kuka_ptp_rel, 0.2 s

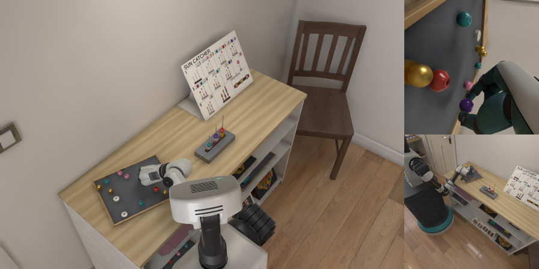R joints 22 6 112 29 -70 -88, 604 -211 844, 77 -24 -59, 27 96 -4, 10, tips 16 28 125, 16 63 125, 6 45 63, -10 43 56, -22 42 51. Torso joints 257. Base. Camera -227 303 2063, 48 -50 -72, -72 -70 0

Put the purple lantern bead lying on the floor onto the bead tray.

PTP_REL {A1 -0.77, A2 -0.04, A3 -1.10, A4 0.26, A5 1.66, A6 -0.92}
GRIP(0.0)
